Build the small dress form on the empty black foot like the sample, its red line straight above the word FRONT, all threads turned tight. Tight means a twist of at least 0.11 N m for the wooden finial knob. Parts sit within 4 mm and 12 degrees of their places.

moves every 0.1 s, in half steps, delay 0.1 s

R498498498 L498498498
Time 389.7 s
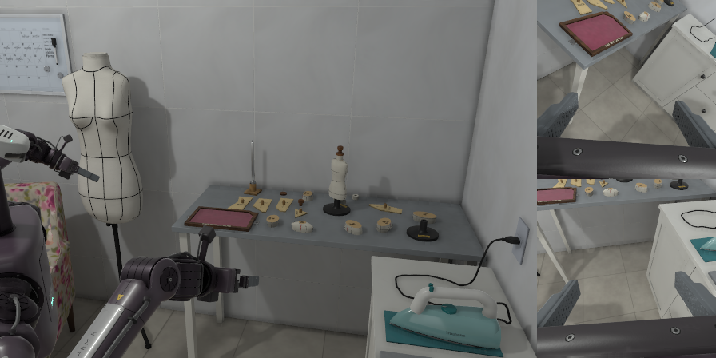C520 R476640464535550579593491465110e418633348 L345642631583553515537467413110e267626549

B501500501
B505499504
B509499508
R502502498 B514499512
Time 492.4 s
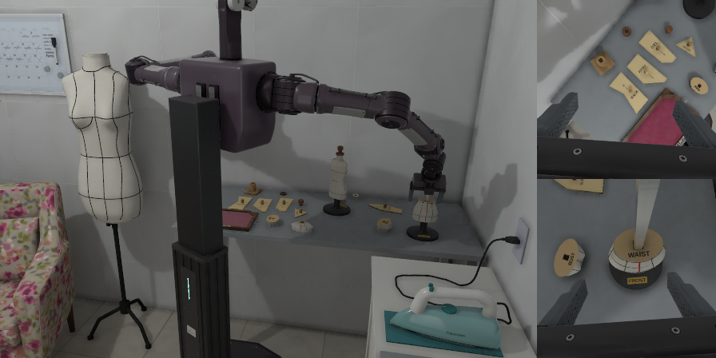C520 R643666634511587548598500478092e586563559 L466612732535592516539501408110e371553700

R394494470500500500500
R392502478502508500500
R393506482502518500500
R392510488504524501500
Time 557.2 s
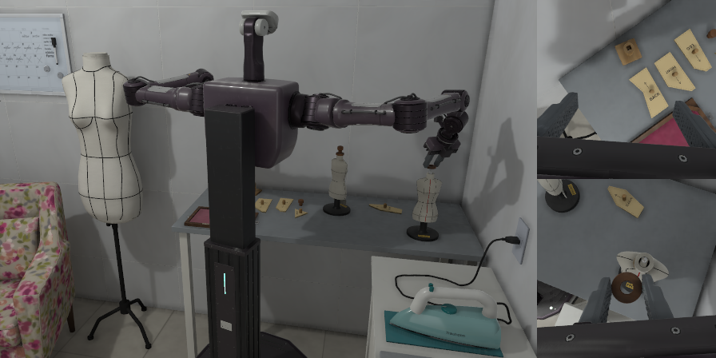C520 R651632640489587548597499523035e599568561 L454631743530592524561502421110e371572689

R511502537
R513502537
R509506528
R505510517
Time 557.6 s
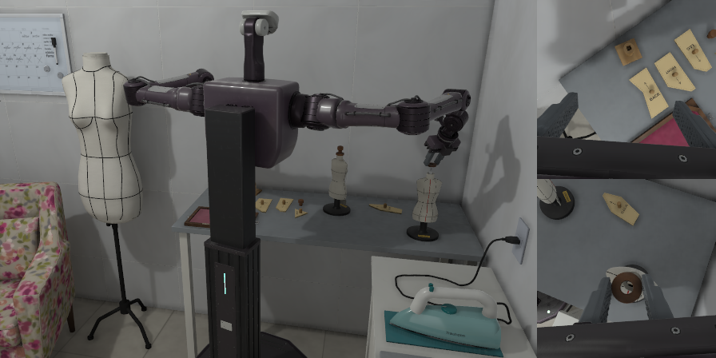C520 R654633648489587547597500523035e604571568 L454631743529592524561501421110e371572689

R503514507
R498518500
R498518500
R498518500
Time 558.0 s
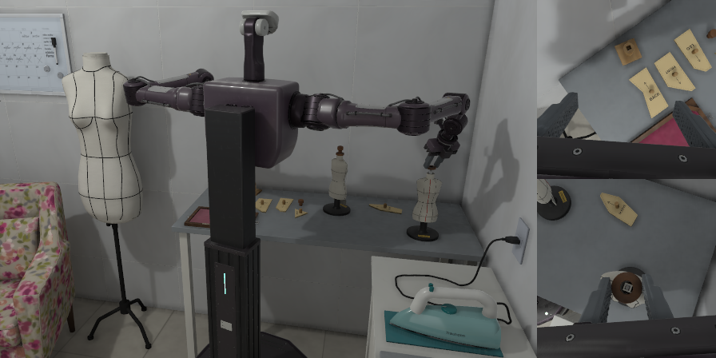C520 R655637649489587548597500523035e605572569 L454631743530592524561502421110e371572689

R498518500
R496514497500500500513
R496506497
R496502497
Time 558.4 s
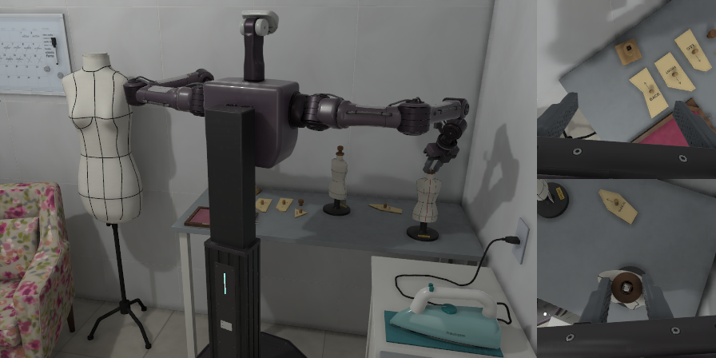C520 R655641649489587547597500523035e605572569 L454631743529592524561501421110e371572689

hold
hold
R498498500
hold
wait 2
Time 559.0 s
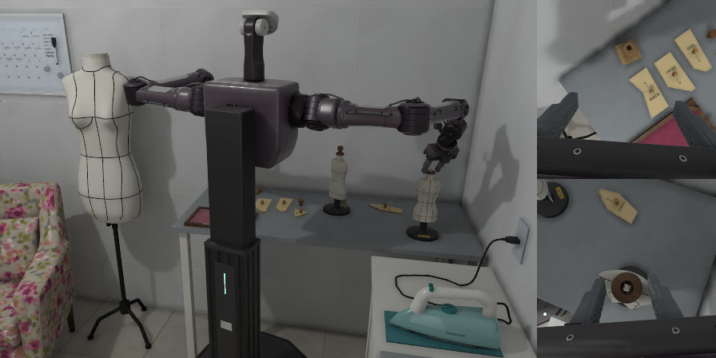C520 R655641649489587547597500523048e605572569 L454631743529592524561501421110e371572689

hold
hold
R494498499
hold
R496498499
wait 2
R500484490
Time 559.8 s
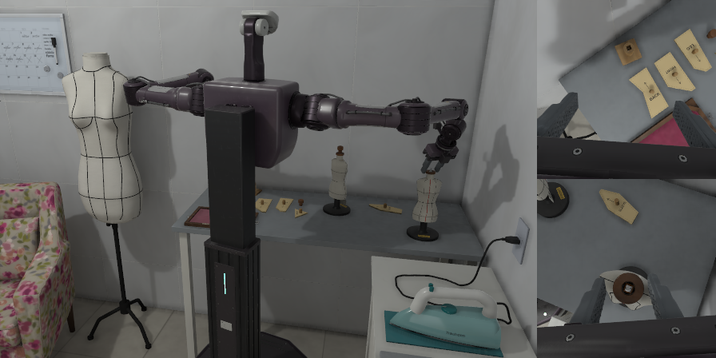C520 R654641649489587547597500523048e604572569 L454631743529592524561501421110e371572689

R501470482
R499462475
R491464472498498500500
R468476465496492499500
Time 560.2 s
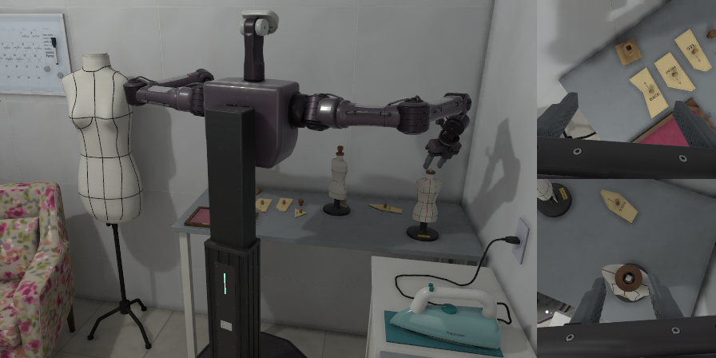C520 R654634644489588547597500523048e603570566 L454631743529592524561502421110e371572689

R440490464494486499494
R415506464492484499500
R402514468493480497500
R397522473491478496500
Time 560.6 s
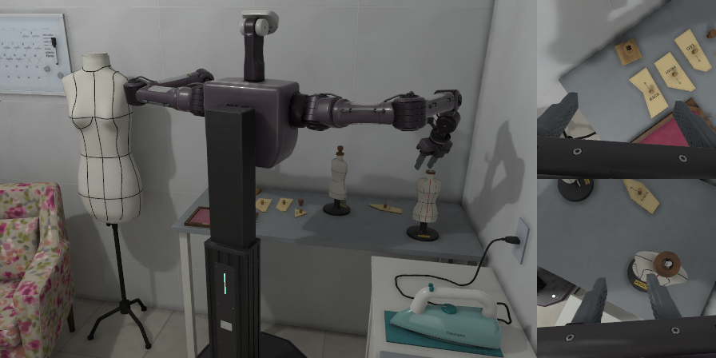C520 R638635637485590541594499535042e595565556 L454631743529592524561502421110e371572689

R396526481491478496500
R397530487491476496500
R398532493491476496500
R399534497491476496500
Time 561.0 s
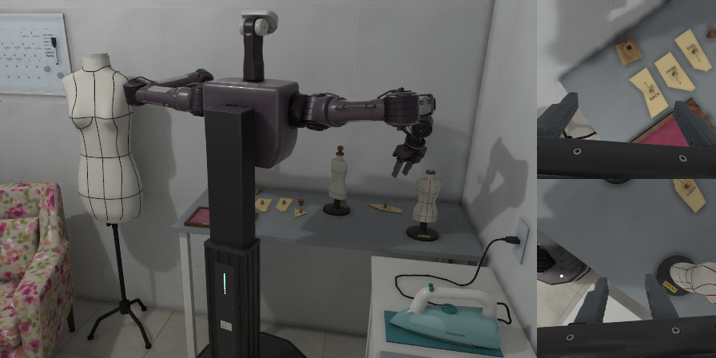C520 R615642634482594531586500551042e589561551 L454631743529592524561501421110e371572689

R402536502489474494500
R402536510489474492500
R403538517491474492500e528518524
R408538522491474492500
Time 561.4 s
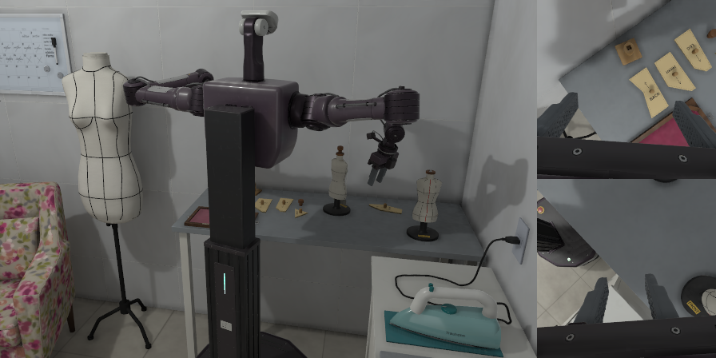C520 R596649636482596521576500565042e590561552 L454631743529592524561501421110e371572689

R411538528491474492500
R414540537492474490500
R417542541494474491500
R420540548494476491500
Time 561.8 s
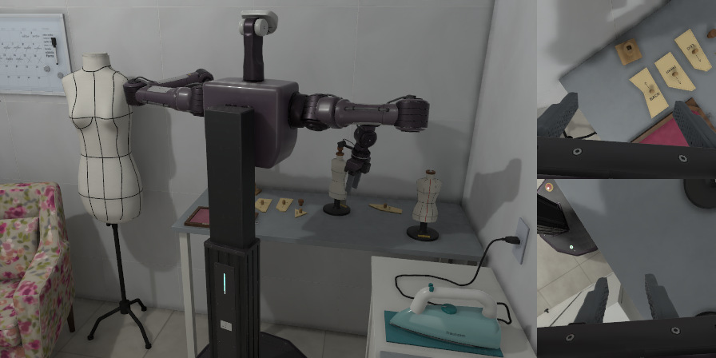C520 R574659645486599510559500581042e605573570 L454631743529592524561501421110e371572689

R425540553494476491500
R429540562494476491500e530586656
R433540567496478491500e510560665
R438538572496478489500e495532666
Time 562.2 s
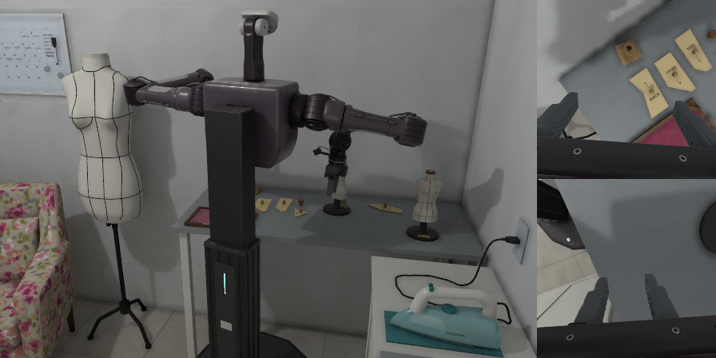C520 R559669659492600503544500590042e612590603 L454631743529592524561502421110e371572689

R443536575496478489500e478510663
R448534580498482491500e466490648
R454536583499486494500e457476632
R460534586499492496500e452468617
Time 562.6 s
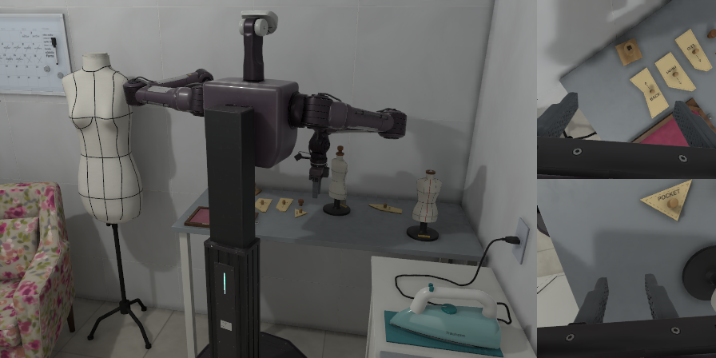C520 R548676675499600500532500595042e608591630 L454631744530592524561501421110e371572689

R465532589e444466603
R471532592e443476585
R476530593
R482530594
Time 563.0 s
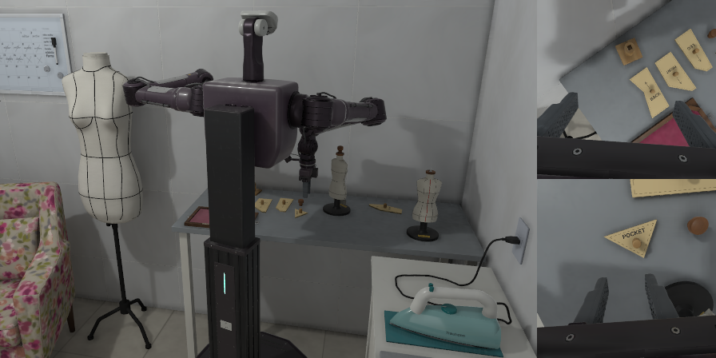C520 R541685698501600499530501596042e593585657 L454631744530592524561501421110e371572688

R487530593
R492528588
R495526580
R500524557e455524524
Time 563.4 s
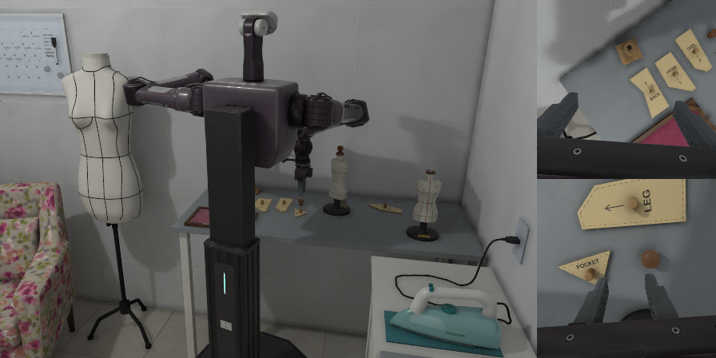C520 R539692719500600499530501596042e580589667 L454631743530592524561501421110e371572689

R502518533
R502508513502500500500
hold
R502498498
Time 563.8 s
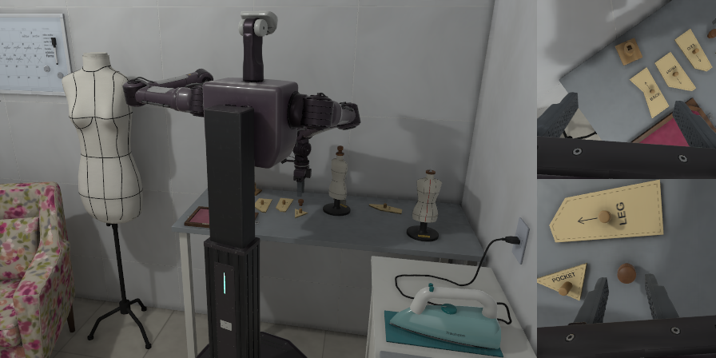C520 R539694723500600500529500596042e576592669 L454631743530592524561501421110e371572688

R502498498
hold
hold
R503500496
R505500495
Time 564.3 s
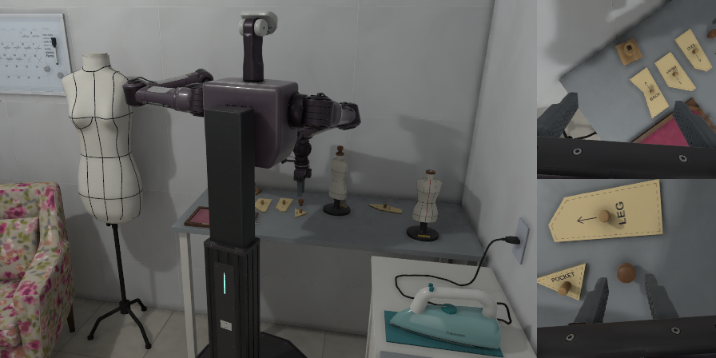C520 R539694724500600500529500596042e576592669 L454631743530592524561501421110e371572688

hold
hold
hold
R498510498
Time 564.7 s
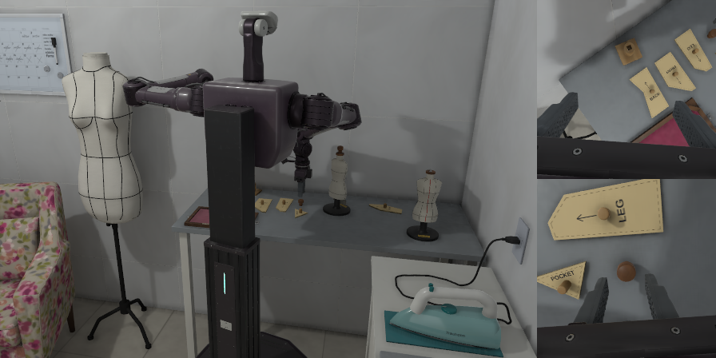C520 R539694723500600500529500596042e576592668 L454631743530592524561501421110e371572688

R498524498
R501536496500498500500
R503538496
R501532496502500500500
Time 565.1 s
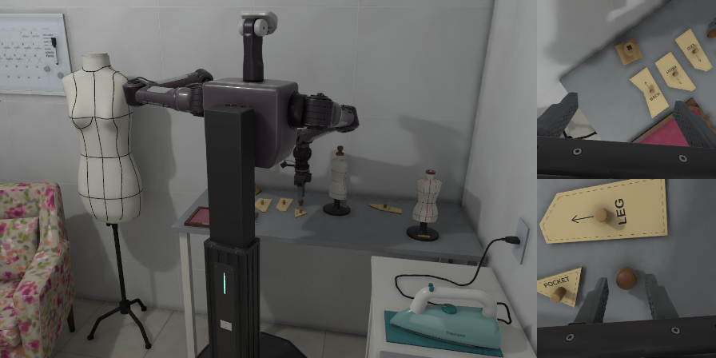C520 R539702723500600500529500596042e574596669 L454631743530592524561501421110e371572688

R501522496
hold
hold
R500498498500500500476
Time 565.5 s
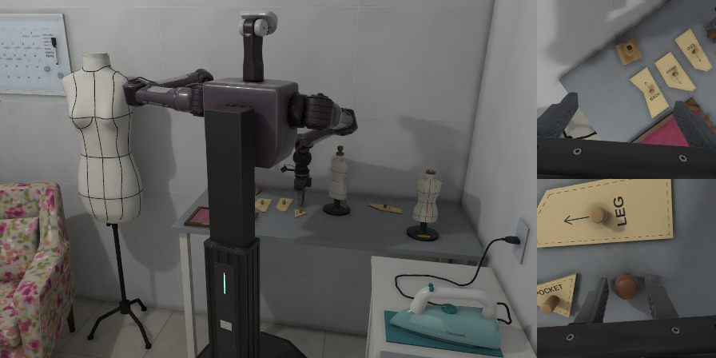C520 R539705723500600500529500596042e573597669 L454631743530592524561501421110e371572689

hold
R501500496
hold
hold
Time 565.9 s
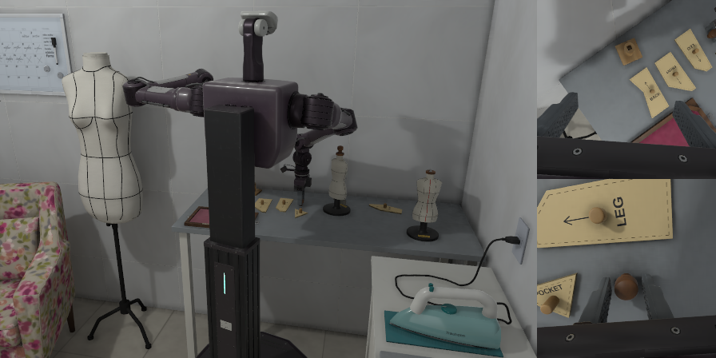C520 R539705723500600500529500596025e573597669 L454631743530592524561501421110e371572688

hold
hold
R500498498500500500493
R500498498500500500504
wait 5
R501482496
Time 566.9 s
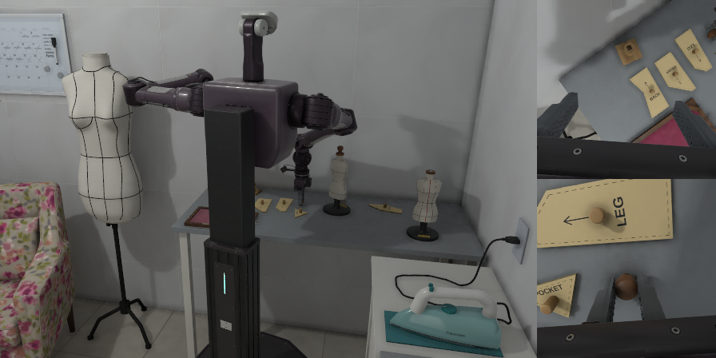C520 R539705723500600500529500596024e573597669 L454631743530592524561501421110e371572689

R501464496
R501442494
R498424487
R498408479
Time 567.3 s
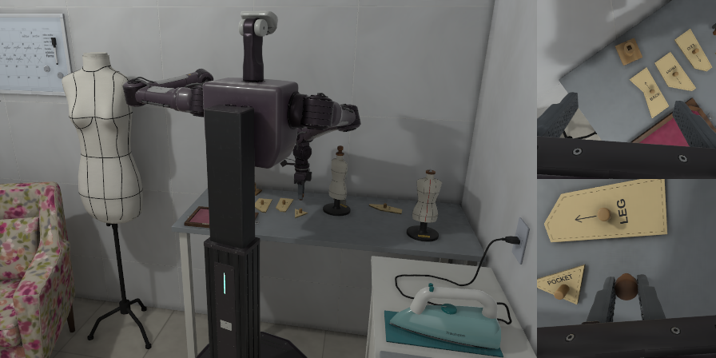C520 R539693722500600500529500596024e578591668 L454631743530592524561501421110e371572688

R495404471
R493406460500500502500e534446484
R493410450501502504500e536424482
R493414442501504504500e533410476
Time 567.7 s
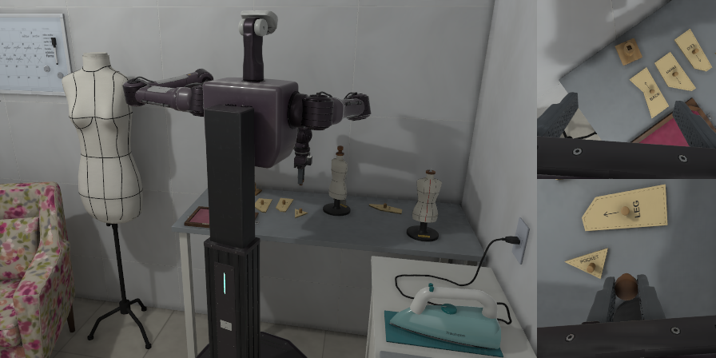C520 R537672714499600502530499596024e586577664 L454631743530592524561501421110e371572688

R494422432499504506500e533422467
R498428424499504506500e536442458
R501434421501504504500e535442452
R509440418501504504500e535452445
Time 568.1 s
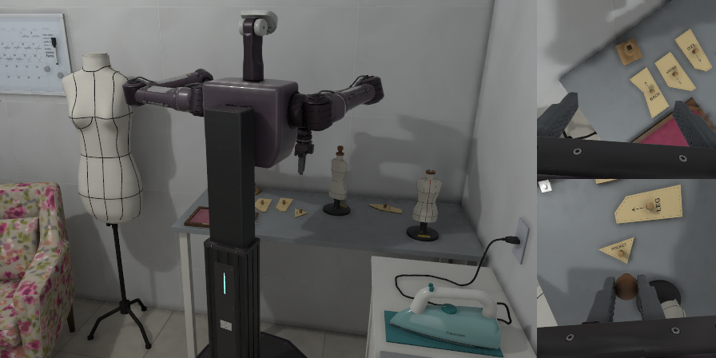C520 R537656699495600503533499595024e595562654 L454631743530592524561501421110e371572688

R518444416499504504500e538462436
R535448419500504502500e537456423
R552456428498504500500e539462414
R570464450498504500500e535484413
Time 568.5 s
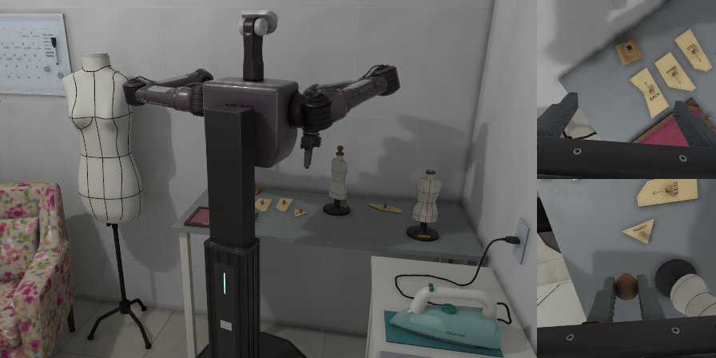C520 R544644682494600503535499593024e604553636 L454631743530592524561501420110e371572688

R588472474498504498500e528484416
R598480498498504498500e514480434
R598484518498504498500e506490458
R595486534497504495500
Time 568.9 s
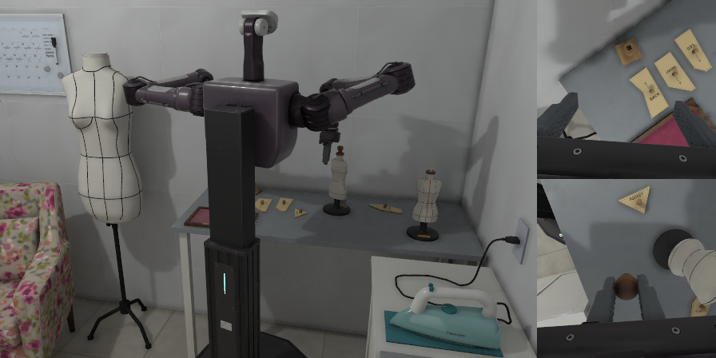C520 R564639680495600502538500592024e608550621 L454631743530592524561501421110e371572689

R592486542497504493500
R584488540499502494500
R573488536499502494500
R554488524
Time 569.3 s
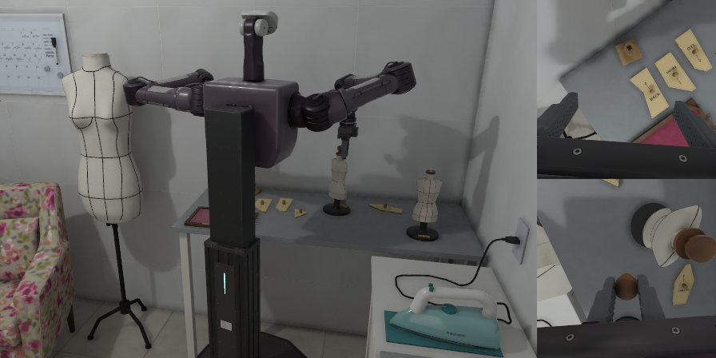C520 R583637690499600500540500592024e607549622 L454631744530592524561501421110e371572688

R536490513500502498500
R518494503
hold
R500498498
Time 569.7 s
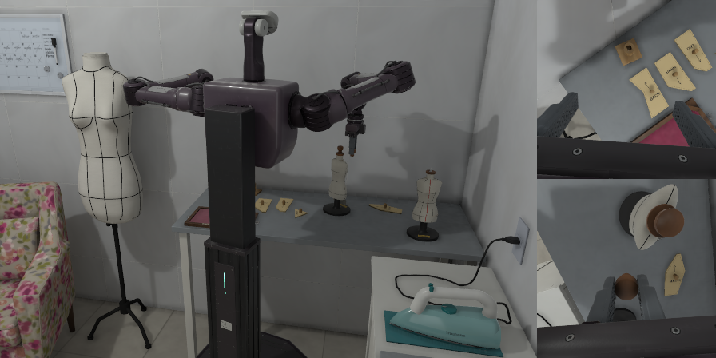C520 R588635692500600500541500591024e607549622 L454631743530592524561501421110e371572688

hold
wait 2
B499497495
B496488482
B491476465
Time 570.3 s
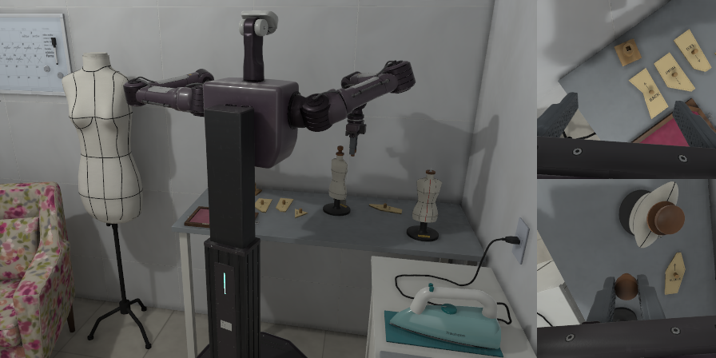C520 R590635689500600500543500590024e609549618 L457632743531592523559501419110e374572689

B486467450
B483462442
B483462442
B486466450
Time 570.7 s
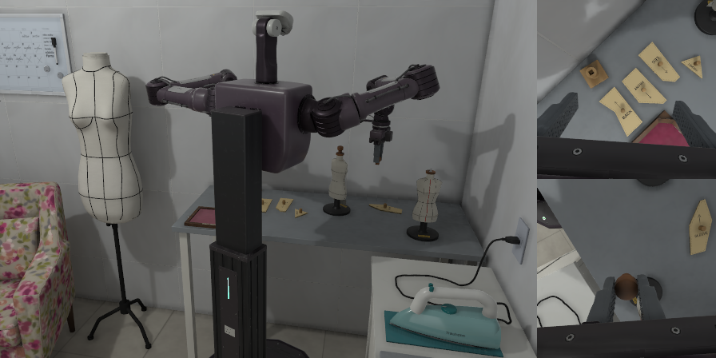C520 R614636654499600501558500582024e618549582 L492630730533592518544502410110e398572693

B490476463
B495488481
hold
hold
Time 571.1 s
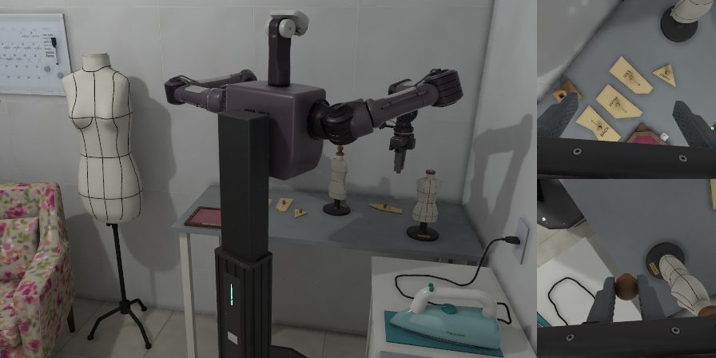C520 R620635639500600501563500577024e620549568 L504631723535592516538502408110e409572692

hold
hold
hold
hold
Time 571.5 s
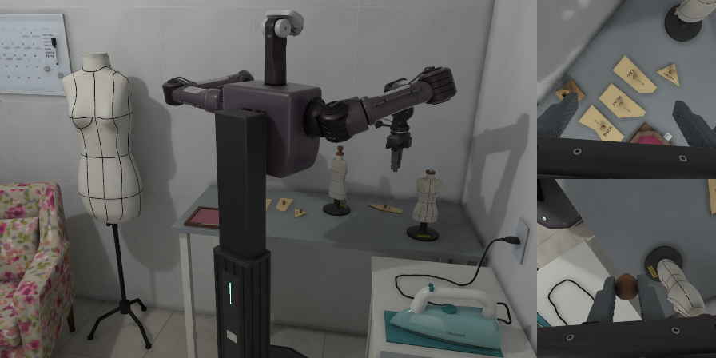C520 R619635640500600500563500577024e620549568 L503631725535592516538501408110e408572693

hold
hold
hold
R500496500
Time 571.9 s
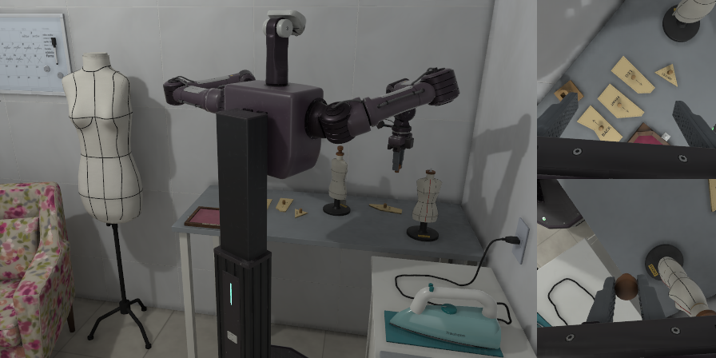C520 R620635640500600500563500577024e620549567 L503631724535592516538501408110e409572693

R509488496e495488503
R523480494e491478502
R549476491500502500500e491480502
R569478489500504500500
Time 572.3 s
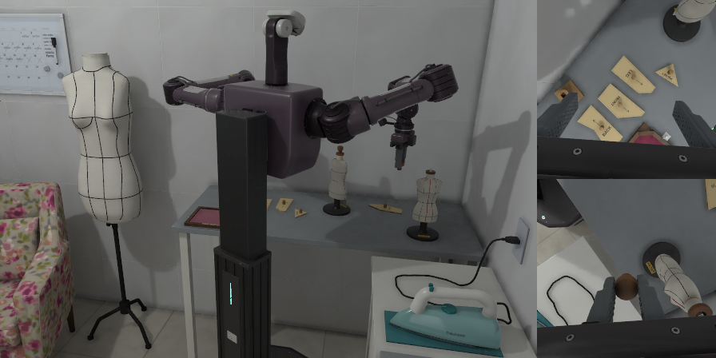C520 R625632639500600500564500577024e619545567 L503631724535592516538501408110e409572693

R585488489500506500500
R593496491500508498500
R589502500500506498500
R577502512500504498500
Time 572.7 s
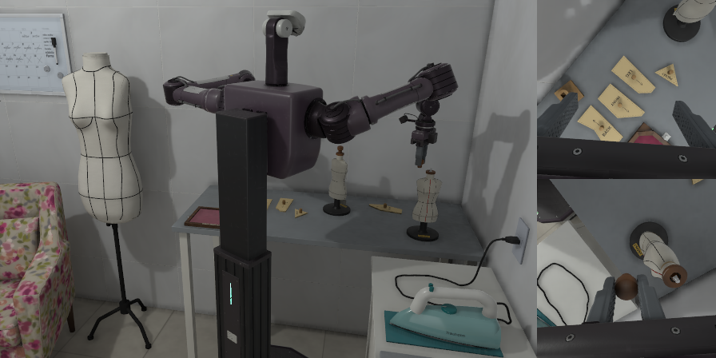C520 R645631638500600500567500574024e619546570 L503631724535592516538501408110e409572693

R554500518500504498500
R529498520
R510496512
R500498500500500500500
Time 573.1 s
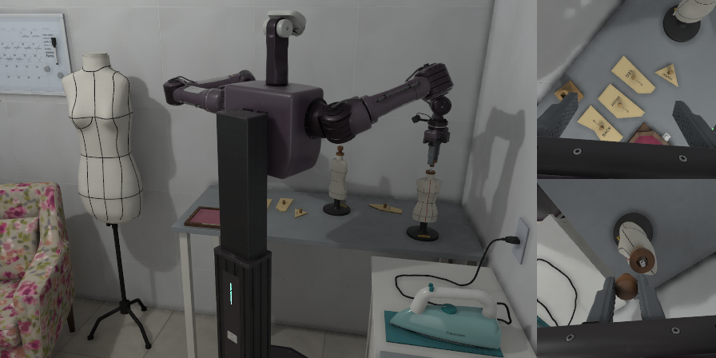C520 R653631643500600500568500573024e618547577 L503631724535592516538501408110e408572693

hold
hold
R500500498
hold
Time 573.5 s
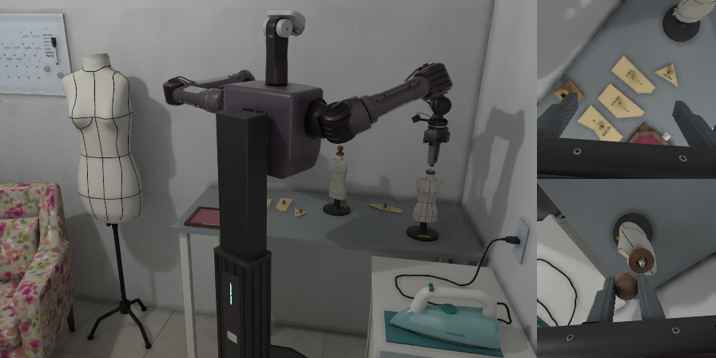C520 R653631642500600500569500573024e619547577 L503631724535592516538501408110e408572693

R501500504
R503500515
R504502521500502500500
R504506521
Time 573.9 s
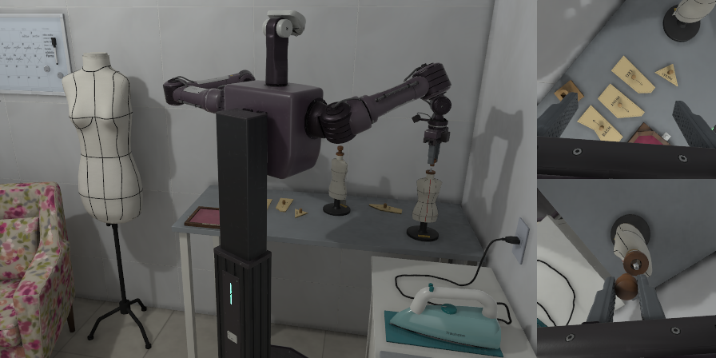C520 R654631646500600500569500572024e618547581 L503631724535592516538501408110e409572693

R505512515
R503516507
R500518500
R500516498
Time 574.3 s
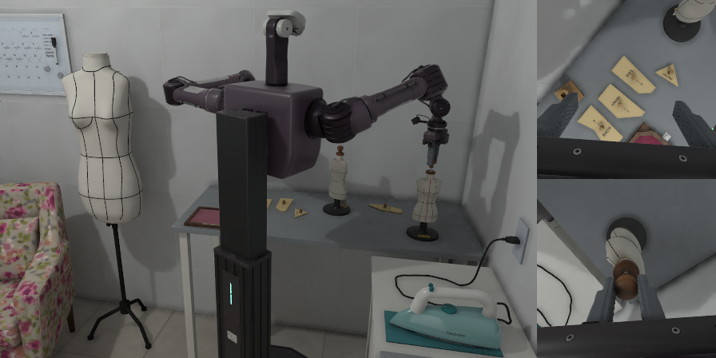C520 R655635648500600500569500572024e618549584 L503631724535592516538501408110e408572692

R499512496500518500500
R498506498500548500500
R498500498500576500500
R498502498500594500500
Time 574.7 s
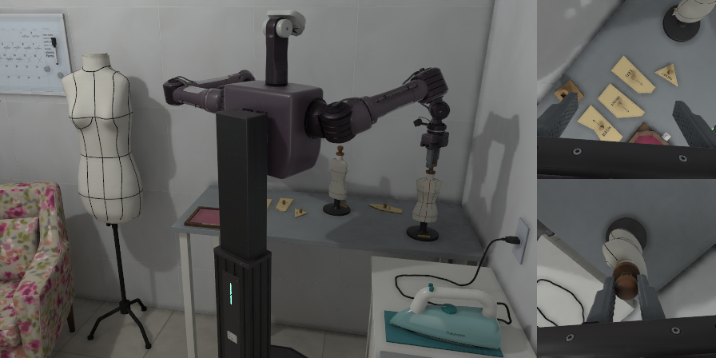C520 R655636648500600500589500545024e619552584 L503631724535592516538501408110e408572693

R498502498502600500500e504512503
R499502496502602500500e500500502
R499502496502604500500
R498502498500604500500e499502508
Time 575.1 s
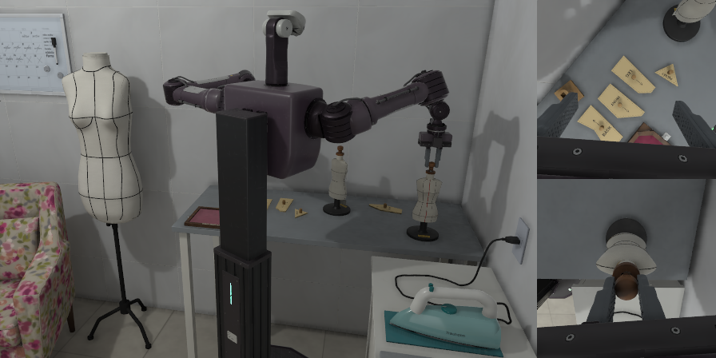C520 R655636648500600500598500478024e620552584 L503631724535592516538501408110e409572693

R500502498500604502500
R498502498502602502500e499500508
R499502496502602500500
R498502498502604500500e499500506
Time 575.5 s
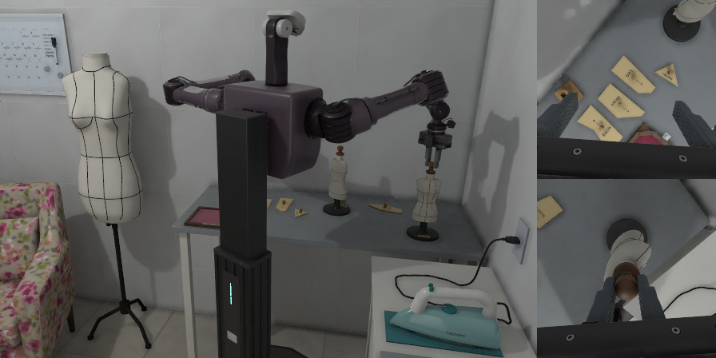C520 R655636648501600500544500410024e620553584 L503631724535592516538501408110e409572693

R498502498502604502500
R498502498502604502500e501504506
R498502498502604500500
R498502498502602500500e499498506
